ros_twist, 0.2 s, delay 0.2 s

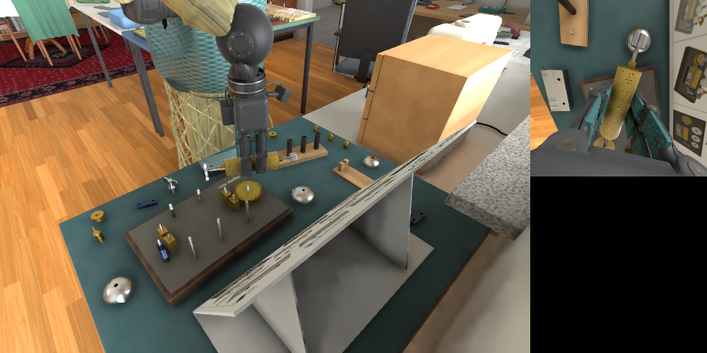R 652 -170 120, 1 0 -100, 97 -25 1, 32. Base. Camera 1069 -358 470, -67 35 -65, 47 88 -1

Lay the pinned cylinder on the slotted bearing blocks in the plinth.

twist: {linear: {x: 0.048, y: -0.179, z: 0.004}, angular: {x: -0.02, y: 0.00, z: 0.71}}
gripper: {position: 0.024}
cmd_vel: {linear: {x: 0.000, y: 0.000}, angular: {z: 0.00}}
